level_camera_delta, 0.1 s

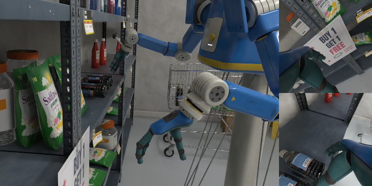R -149 272 1536, -50 79 -35, 0 41 91, 89, tips 15 -4 125, 21 98 125, 4 102 125. L 78 346 633, 0 100 0, 99 0 12, 96, tips 15 12 123, 21 -106 124, 4 -106 125. Base. Camera 384, 1 26 96, 100 -5 0

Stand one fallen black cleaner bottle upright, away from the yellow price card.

R461502502501501501496t500500500i500497500m500497500 L500500500500500500500 B500500500
